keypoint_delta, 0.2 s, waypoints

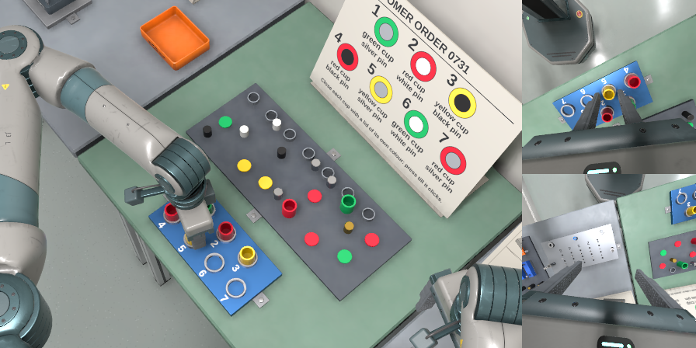R 280 1050 241, 0 100 0, -30 0 96, 128. L -114 1222 498, 0 100 0, -37 0 93, 42. Camera 1267, 1 89 45, 100 -1 0

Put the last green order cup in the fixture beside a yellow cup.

R500500500500500500500500500 L539476509497500499503500502
